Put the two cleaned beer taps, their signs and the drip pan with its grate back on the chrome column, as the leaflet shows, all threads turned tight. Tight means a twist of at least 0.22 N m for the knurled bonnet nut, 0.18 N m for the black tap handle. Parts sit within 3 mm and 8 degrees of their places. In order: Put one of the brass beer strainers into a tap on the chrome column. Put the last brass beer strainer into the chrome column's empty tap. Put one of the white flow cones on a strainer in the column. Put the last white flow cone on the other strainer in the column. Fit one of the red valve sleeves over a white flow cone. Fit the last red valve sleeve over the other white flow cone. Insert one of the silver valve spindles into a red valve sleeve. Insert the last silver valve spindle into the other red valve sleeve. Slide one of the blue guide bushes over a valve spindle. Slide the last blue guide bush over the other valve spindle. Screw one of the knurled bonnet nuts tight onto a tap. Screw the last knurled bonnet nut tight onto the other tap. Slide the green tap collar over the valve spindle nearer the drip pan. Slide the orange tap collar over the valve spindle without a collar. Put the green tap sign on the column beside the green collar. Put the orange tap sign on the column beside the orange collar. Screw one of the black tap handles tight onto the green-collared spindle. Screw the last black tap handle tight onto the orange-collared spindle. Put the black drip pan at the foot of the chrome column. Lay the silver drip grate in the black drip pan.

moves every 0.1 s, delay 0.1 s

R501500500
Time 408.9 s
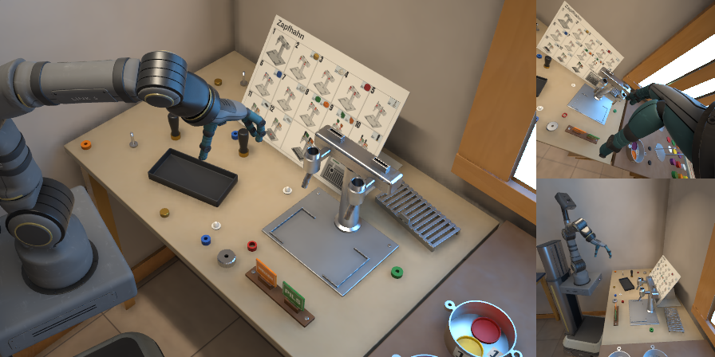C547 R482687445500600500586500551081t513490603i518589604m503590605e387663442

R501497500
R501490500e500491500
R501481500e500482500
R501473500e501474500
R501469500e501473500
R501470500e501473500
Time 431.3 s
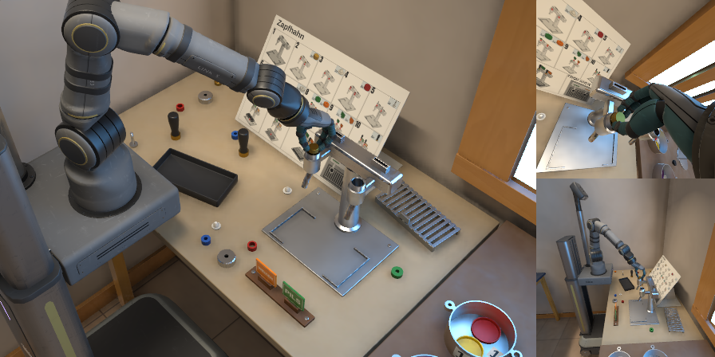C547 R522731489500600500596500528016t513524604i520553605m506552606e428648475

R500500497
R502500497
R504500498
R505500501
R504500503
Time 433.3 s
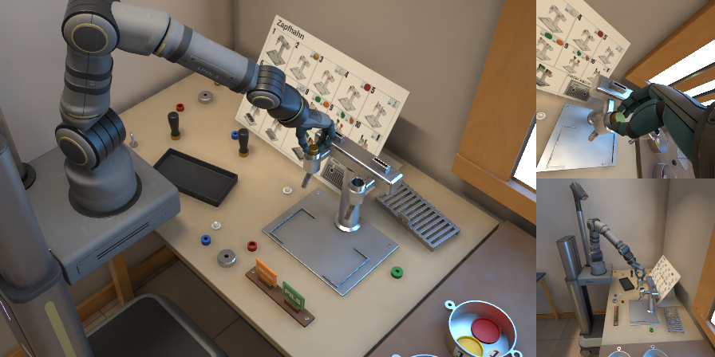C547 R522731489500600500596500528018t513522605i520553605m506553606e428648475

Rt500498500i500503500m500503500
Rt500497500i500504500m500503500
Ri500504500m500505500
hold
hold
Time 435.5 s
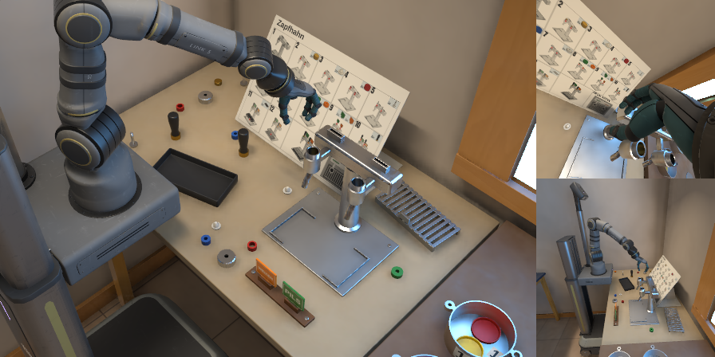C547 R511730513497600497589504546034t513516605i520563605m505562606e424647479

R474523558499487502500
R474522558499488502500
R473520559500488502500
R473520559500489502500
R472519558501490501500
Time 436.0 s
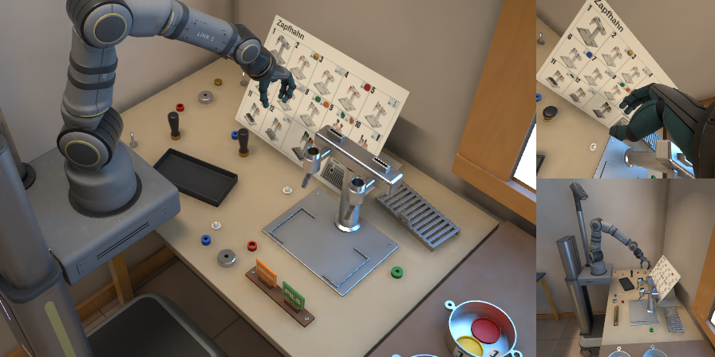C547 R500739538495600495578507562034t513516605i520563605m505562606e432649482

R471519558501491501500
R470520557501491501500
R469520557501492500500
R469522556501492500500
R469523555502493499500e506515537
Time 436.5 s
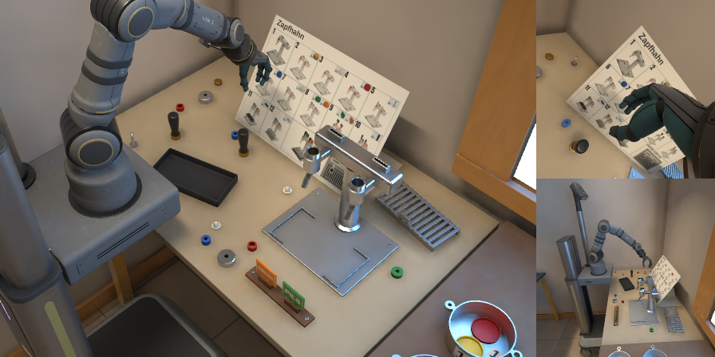C547 R488748563494600495569508572034t513516605i520563605m505562606e439653494

R470525554502494499500
R471526554503495499500
R473528554502496499500
R475530554502497499500
R477532554502497498500
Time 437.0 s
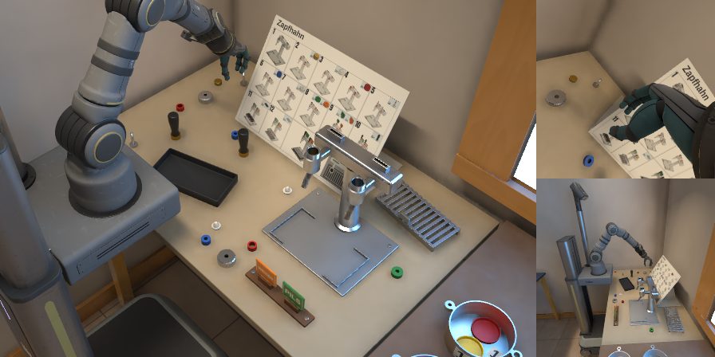C547 R475759587496600497563505577034t513516605i520563605m505562606e439662513

R479533554
R481534553502498498500
R483536552502498498500
R485539549
R488540544502499498500
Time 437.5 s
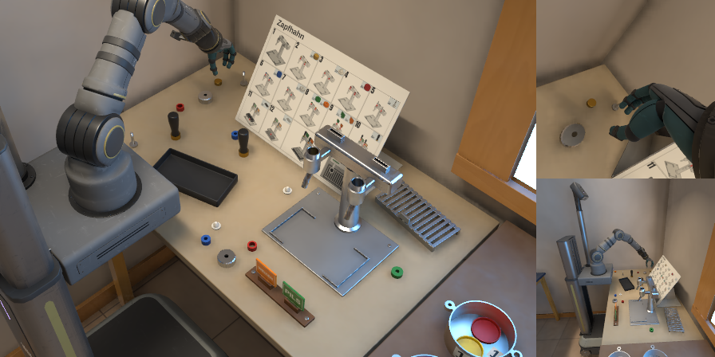C547 R467774610499600498560502580034t513516605i520563605m505562606e435680531

R493538529
R497533515
R500521504
hold
hold
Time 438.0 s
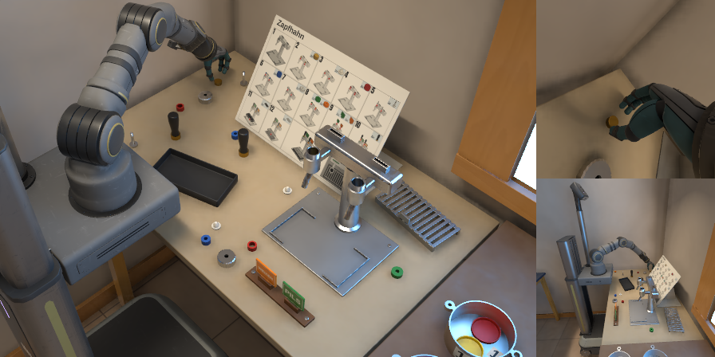C547 R464789620500600499560500580034t513516605i520563605m505562606e433694538

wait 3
R501499499
hold
R502499499
hold
R501499499
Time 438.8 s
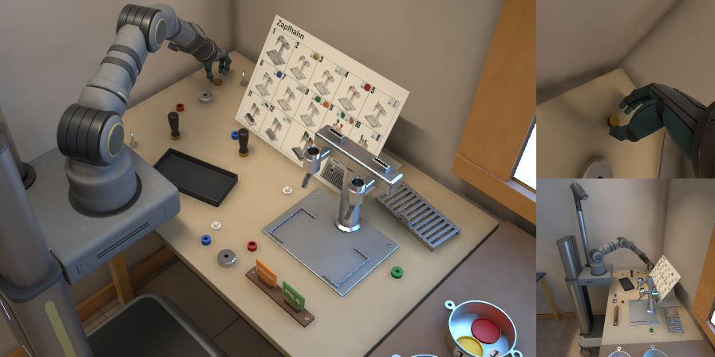C547 R464789620500600500560500580034t513516605i520563605m505562606e434694537

hold
hold
R500507499
R500513499t500504500i500498500m500496500
R500514499t500506500i500495500m500494500
R500508499t500506500
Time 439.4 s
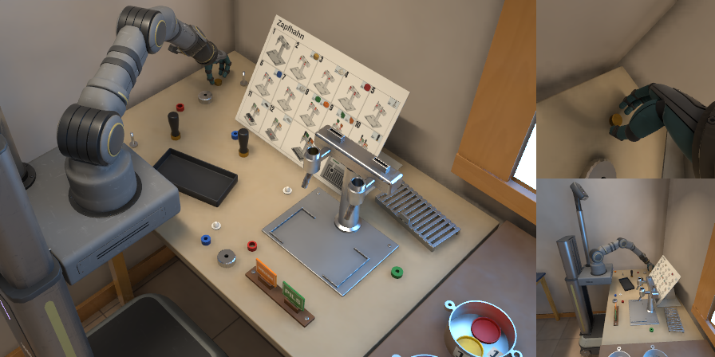C547 R464792620500600500560500580029t513519605i520561605m505559606e433696538

Rt500505500i500495500m500494499
Rt500505500i500495500m500494499
Ri500495500m500494500
Rt500499500i500495500m501500500
Ri500495500
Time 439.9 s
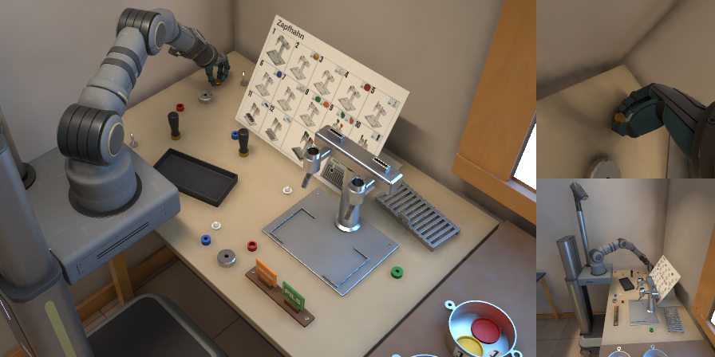C547 R464793620500600500560500580018t513523605i520553605m505554606e433697538

Ri500495500m500501499
hold
Rt500507498i499499499m500497499
hold
hold
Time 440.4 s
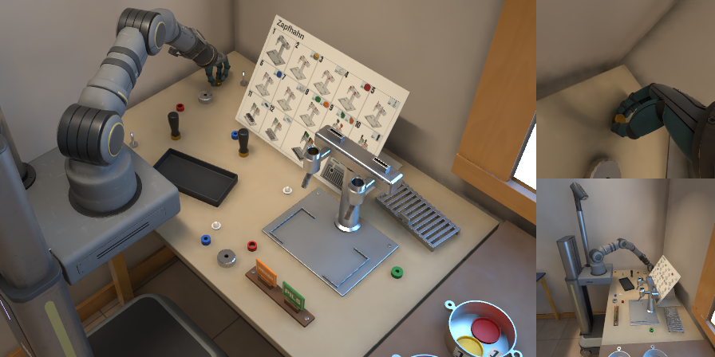C547 R464793620500600500560500580016t513524604i520551605m506554605e433697538

Rt500504500
Ri500498500
Rt500505499
hold
hold
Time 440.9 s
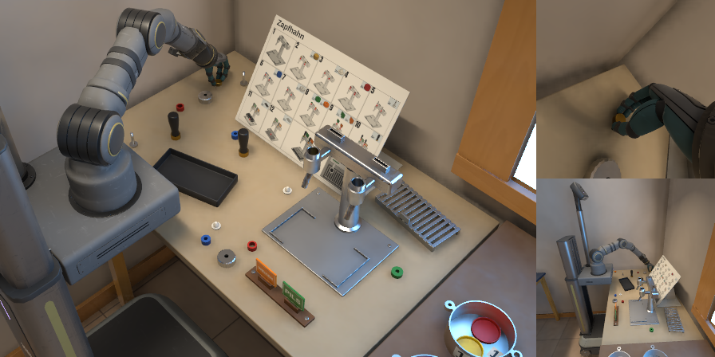C547 R464793620500600500560500580016t513524604i520551605m506554605e433697538

R502486494500501500500m499497499
R504472487500502500500
R509458474500504500500
R513455461499506500500
R517456451499507500500m500496499
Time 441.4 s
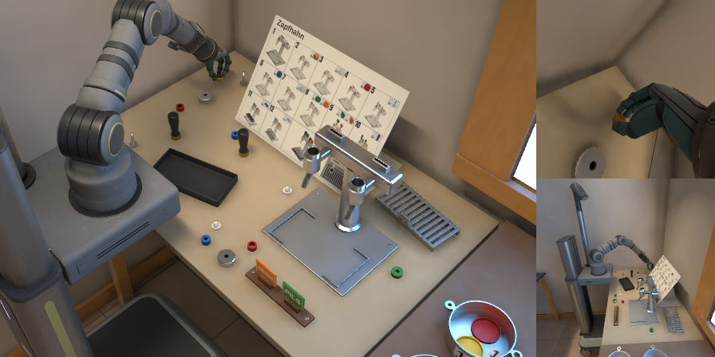C547 R466781613500600500563500577016t513524604i520551605m505554605e431684534

R519458447499508500500t500506499i500497499e497449468
R520460445499508500500
R521461445499509500500
R522462444498509500500i499498499m500496498
R524463444498509501500
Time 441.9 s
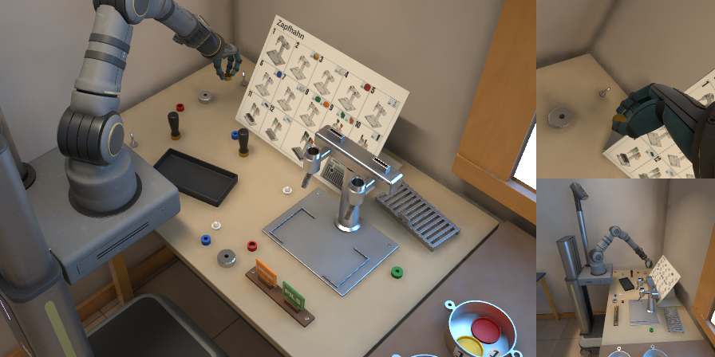C547 R474764590501600499572500569015t513524605i520550605m505553605e429664520

R526465444498509501500
R527466444499509501500
R528467445499509500500
R530467445499509500500
R531468445499509500500
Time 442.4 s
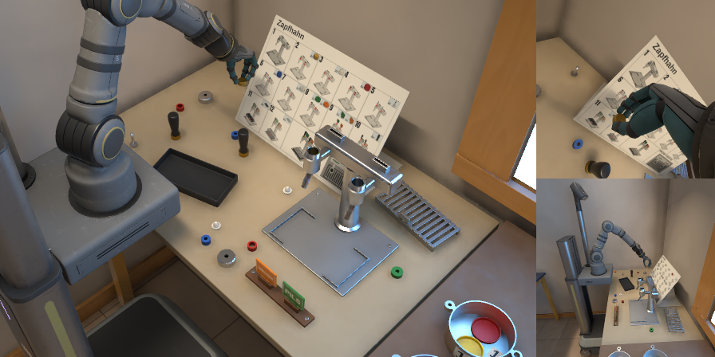C547 R485749566500600498581501559015t513524605i520550605m505553605e430652500

R532470445499509501500
R532471445499509501500
R533473445499509500500t500505499i500499500m500497499
R534474445500509500500
R534475444500509500500
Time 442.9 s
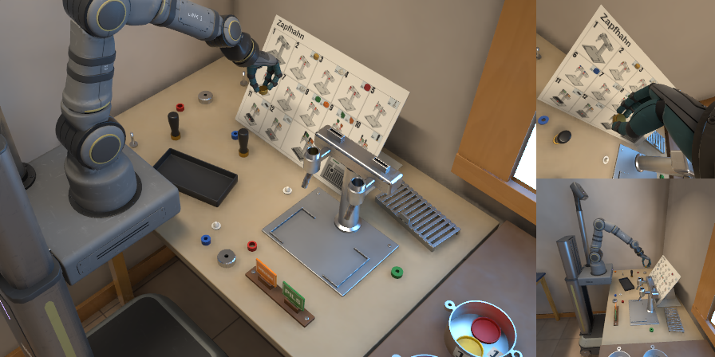C547 R499737542499600498588502548016t513524605i520551605m505553605e426648486

R534476444500509500500t500506499m500496499
R535478443500509499500
R535480443500509499500t500507498i500498499
R535481443500509499500
R535482442500509500500
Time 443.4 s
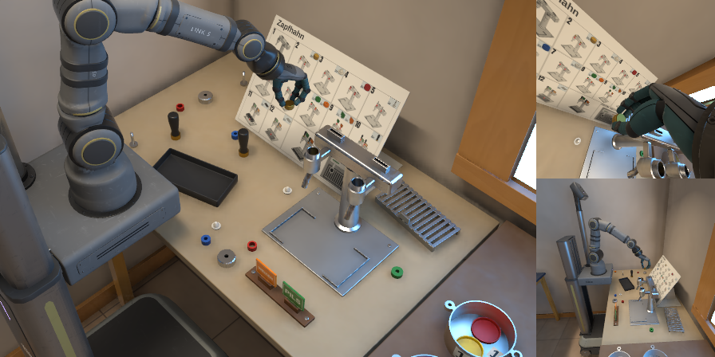C547 R513728518499600499594501535015t513525605i520551605m505553605e424647481

R535483442500508500500m500495498
R536485441500508500500
R536485442500508499500
R536487441500508499500
R535488441500508499500
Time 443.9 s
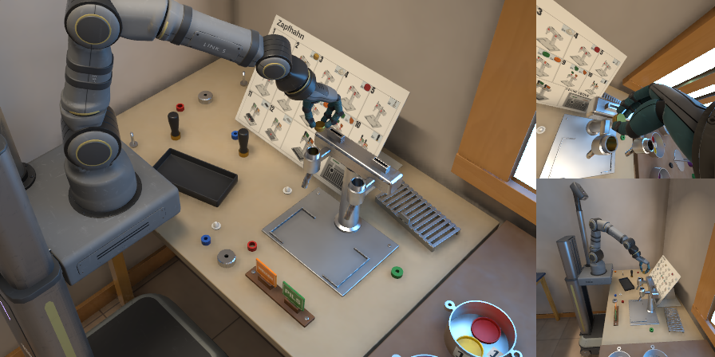C547 R528721493500600500597500524015t513524604i520550605m505553605e430648479

R535491441500508500500
R535494443500508500500
R530501452500506500500
R523507462500505499500
R513507478
